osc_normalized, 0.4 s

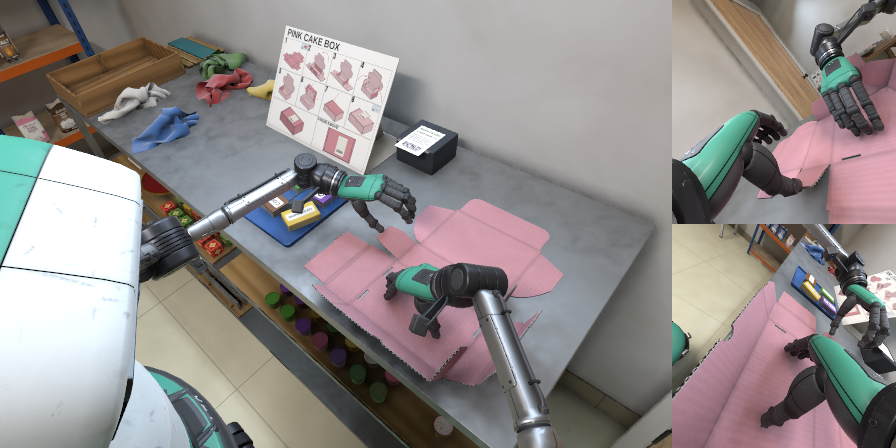R 501 3 815, 2 3 -100, 9 100 3, 96, tips 15 -13 122, 21 105 124, 4 106 125, -13 107 122, -28 104 102. L 622 143 874, 23 -62 -75, -26 71 -66, 70, tips 13 0 124, 21 -85 125, 4 -86 125, -12 -86 122, -27 -88 109. Base. Camera 136 -258 1510, 45 55 -71, 70 -70 -10

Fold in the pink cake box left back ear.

[0.000, 0.000, 0.000, 0.000, 0.000, 0.000, -1.00, 0.000, 0.000, 0.000, 0.000, 0.000, 0.000, -0.001, 0.008, -0.002, 0.000, 0.000, 0.000, 0.000, 0.000, 0.000, 0.007, -0.007, 0.170, 0.000, 0.000, 0.000, -0.10, 0.008, -0.039, -0.006, 0.000, 0.000, 0.000, 0.000, 0.000, 0.000, 0.000, 0.000, 0.000, 0.000, 0.000, 0.000, 0.000, 0.000, -0.001]
